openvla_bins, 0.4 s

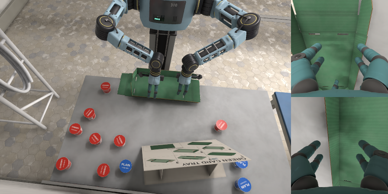R 42 -41 1030, -8 67 74, 10 -73 67, 84, tips 19 -50 131, 19 50 131, -19 50 131, -19 -50 131. L 221 -63 1028, -1 49 87, -11 87 -49, 78, tips 19 47 131, 19 -47 131, -19 -46 131, -19 47 131. Base. Camera 1799, 1 -49 -87

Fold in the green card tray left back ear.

129 140 156 127 127 128 192 128 128 128 128 128 128 128 128 128 128 128 128 181 157 114 128 128 128 182 128 133 128 128 119 127 128 116 128 128 139 128 128 128 128
